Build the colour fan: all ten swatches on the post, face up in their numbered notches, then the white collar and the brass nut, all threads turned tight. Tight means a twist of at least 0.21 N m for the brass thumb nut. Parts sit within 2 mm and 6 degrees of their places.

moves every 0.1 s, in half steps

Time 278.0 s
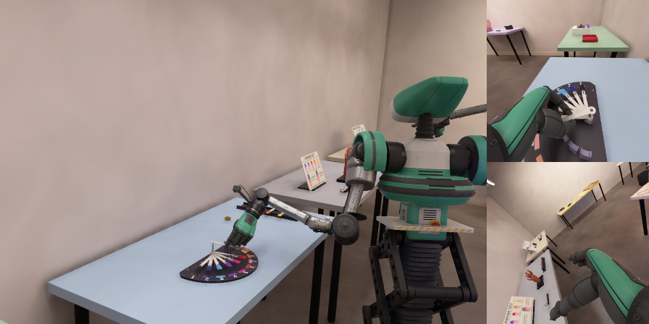C512 R714551743460534585592512538096t515488623i521606624m504606625r487607622l472604602e773515641 L493653610447584502507502600000t516464625i516442626m507456570r490459561l479460556e595629598

hold
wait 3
L499496498
L500496496
L499498494
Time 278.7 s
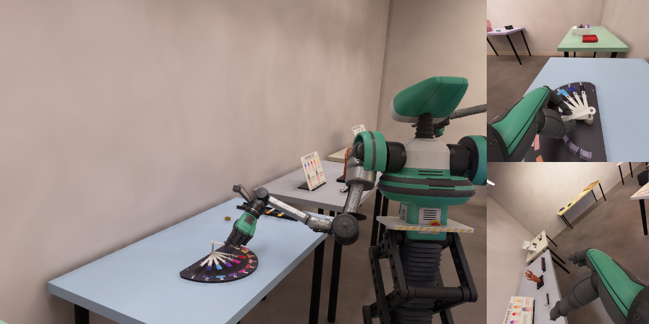C512 R714551743460534585592512538096t515488623i521606624m504606625r487607622l472604602e773515641 L493653610446584502507502600000t516464625i516442626m507456570r490459561l479460556e595629597

hold
L499502498
hold
L501502502
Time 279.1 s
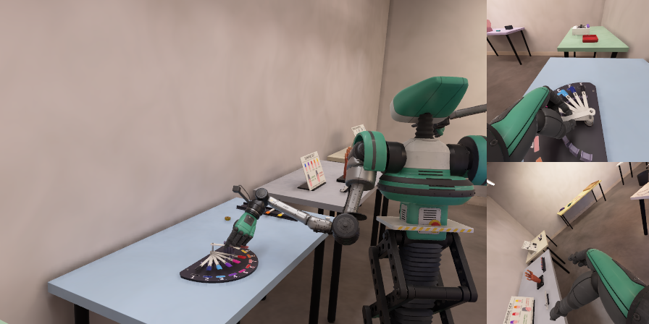C512 R714551743460534585592512538096t515488623i521606624m504606625r487607622l472604602e773515641 L493653609447584502507502600000t516464625i516442626m507456570r490459561l479460556e595629597

L501500502
hold
hold
hold
L500506504494498501500
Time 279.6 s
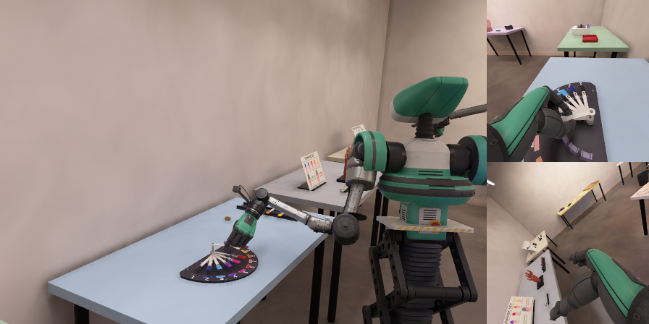C512 R714551743460534585592512538096t515488623i521606624m504606625r487607622l472604602e773515641 L493653609446584502507502600000t516464625i516442626m507456570r490459561l479460556e595629597

L501514506489494501500e492500502
L502518508489494501500
L503518505492496502500
L502514504
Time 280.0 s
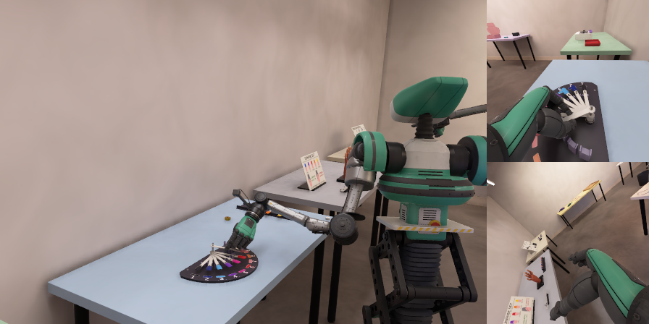C512 R714551743460534585592512538096t515488623i521606624m504606625r487607622l472604602e773515641 L493657610445584494503509600000t516464625i516442626m507456570r490459561l479460556e594629598

L500510500498498501500t500497499i500504499
Lt500499500i500501500
Lt499500500i500499500
Lt499501500i500499500
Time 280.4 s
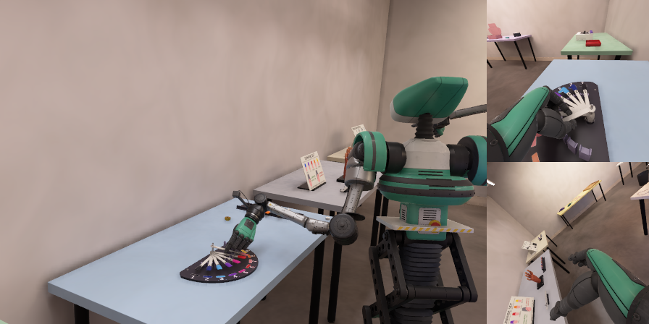C512 R714551743460534585592512538096t515488623i521606624m504606625r487607622l472604602e773515641 L493657610445583493502510600002t516465625i516441626m507456570r490459561l479460556e594630599

Lt500502500i500498500
Lt500503500i500497500
Lt500504500i500497500
Lm500500502r500500502l500500501
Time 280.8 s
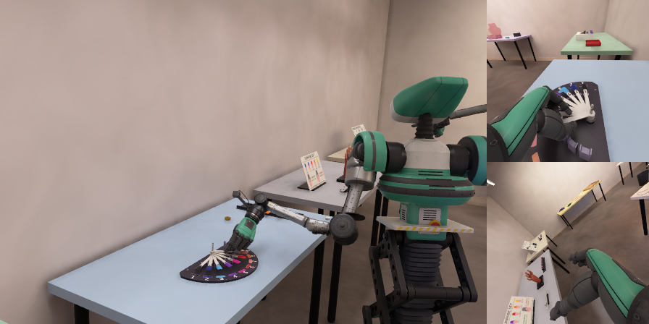C512 R714551743460534585592512538096t515488623i521606624m504606625r487607622l472604602e773515641 L493657610445583493502510600007t516469625i516438626m507456570r490459562l479460556e594630599

Lt499501500i499499500m500501503l500501502
Lm500501503r500500502l500501503
Lm499500502r500500502
Lm499500502r500500502
Ll501500501
Lm500500501r500501501
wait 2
L501490502
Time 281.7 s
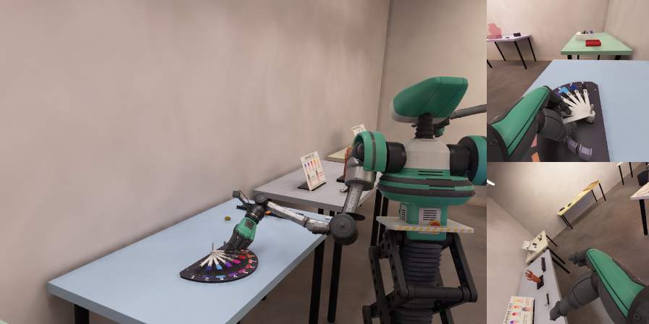C512 R714551743460534585592512538096t515488623i521606624m504606625r487607622l472604602e773515641 L493657610445583493502510600007t515469625i515437626m506457574r490460566l479461559e594630599

L502478504500502500500
L506460517500508500500
L513448534500514500500i500501500
L524446564500526500500e504492487
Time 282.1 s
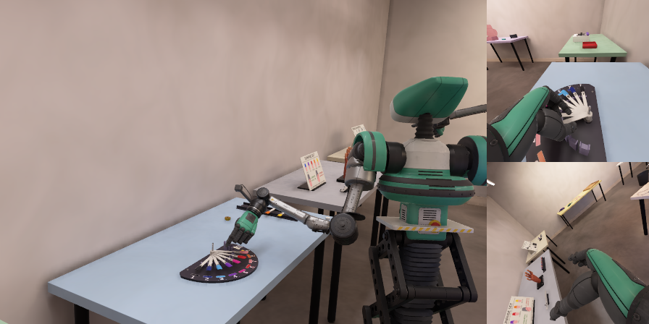C512 R714551743460534585592512538096t515488623i521606624m504606625r487607622l472604602e773515641 L494650614445583496507510599007t515469625i515437626m506457574r490460566l479461559e594629598

L533456591500536500500e510492484
L542474613500546500500e515496486
L547490627502552499500e515498490
L549500635502556499500e511500495
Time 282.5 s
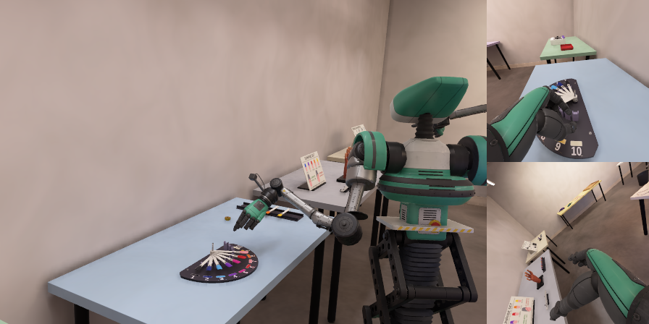C512 R714551743460534585592512538096t515488623i521606624m504606625r487607622l472604602e773515641 L502644636446583513536509593007t515469625i515438626m506457574r490460566l479461559e596628595

L548502637503556501500e498494492
L548502637503556501500e482488491
L548502637502558499500e472488498
L549502639502558499500e466492508
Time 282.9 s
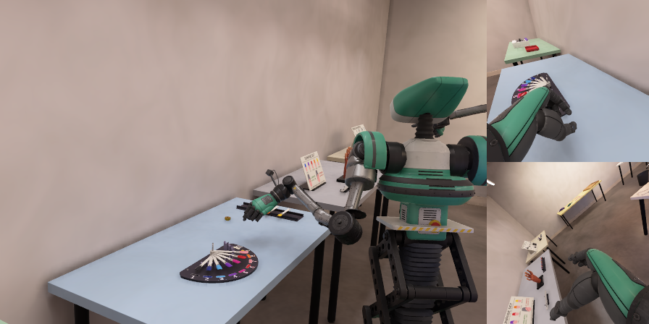C512 R714551743460534585592512538096t515488623i521606624m504606625r487607622l472604602e773515641 L513644664455583533569509572007t515469625i515438626m506457574r490460566l479461559e593626595

L547502640504558498500e463496519
L547500640504556498500e457498526
L544500639502556499500e450498534
L544500639502558499500e445496542
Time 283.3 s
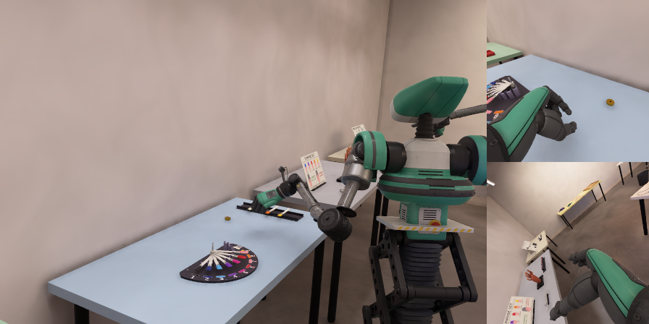C512 R714551743460534585592512538096t515488623i521606624m504606625r487607622l472604602e773515641 L523644693472583548591508540007t515469625i515438626m506457574r490460566l479461559e584626600

L544502639504558498500e444494549
L544504639504556498500e442492557
L542506640502556499500e442490566
L542516640501556497500e443488572
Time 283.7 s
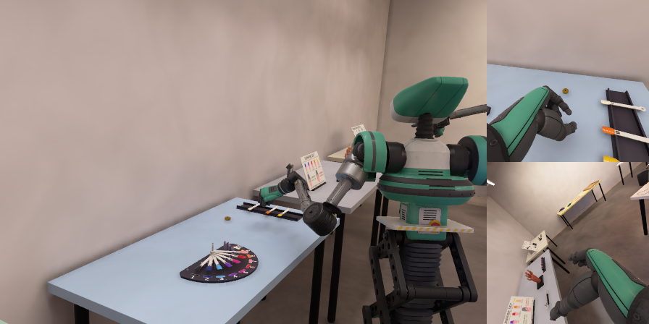C512 R714551743460534585592512538096t515488623i521606624m504606625r487607622l472604602e773515641 L533645721493583556600507502007t515469625i515438626m506457574r490460566l479461559e573625612

L541526641503556496500e447484577
L539538633503552496500e453482580
L534540620502548499500e463482577
L525540593502538499500e476488566
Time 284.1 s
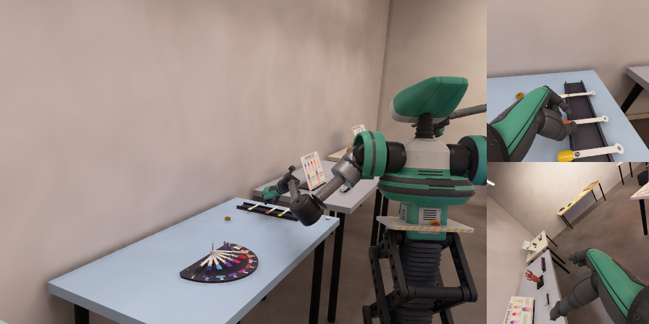C512 R714551743460534585592512538096t515488623i521606624m504606625r487607622l472604602e773515641 L543652748516582554594505465007t515469625i515438626m506457574r490460566l479461559e563621628

L516534566502526499500e487492549
L508524537502514499500e495498530
L501514515e499500512
L499508503
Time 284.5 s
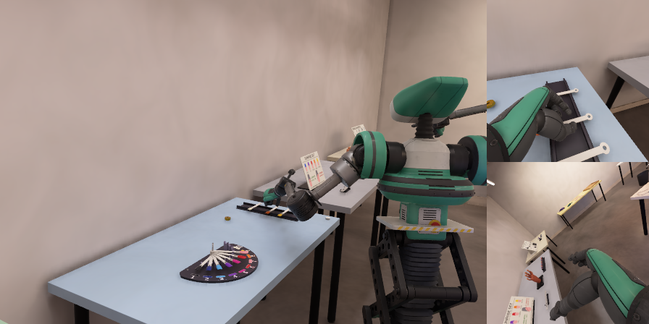C512 R714551743460534585592512538096t515488623i521606624m504606625r487607622l472604602e773515641 L546657757523582552589505454007t515469625i515438626m506457574r490460566l479461559e562620635

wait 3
L500500500
hold
hold
L496508502
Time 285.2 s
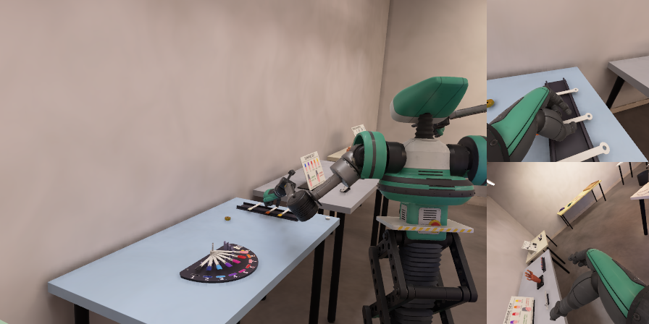C512 R714551743460534585592512538096t515488623i521606624m504606625r487607622l472604602e773515641 L546658758523582553589505454007t515469625i515438626m506457574r490460566l479461559e562621635

L494518501501500502500
L496524500
L497522499
L500518500
